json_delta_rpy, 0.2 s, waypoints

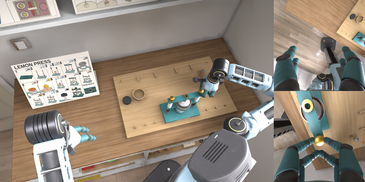R 281 -389 1091, 1 0 -100, 68 -73 1, 19, tips 19 -18 130, 19 18 131, -19 5 126, -19 -6 126. L 412 260 1386, 0 0 -100, 0 -100 0, 112, tips 19 66 131, 19 -66 131, -19 -66 131, -19 66 131. Base. Camera 173 210 2047, 33 -32 -89, -69 -72 0

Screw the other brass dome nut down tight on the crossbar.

{"right": {"position": {"x": -4.5, "y": 12.6, "z": 0.0}, "rotation": {"roll": 0.2, "pitch": 0.0, "yaw": -40.3}, "grip": 0.04, "thumb": {"thumb_x": -0.1, "thumb_y": 17.5, "thumb_z": -6.5}, "index": {"index_x": 0.0, "index_y": -27.5, "index_z": -13.5}, "middle": {"middle_x": 0.0, "middle_y": -12.5, "middle_z": -6.5}, "ring": {"ring_x": 0.0, "ring_y": 12.5, "ring_z": -6.5}}, "left": {"position": {"x": 0.1, "y": -0.2, "z": 0.0}}, "base": {"forward": 0.2, "left": 0.6, "turn_left": 0.0}}
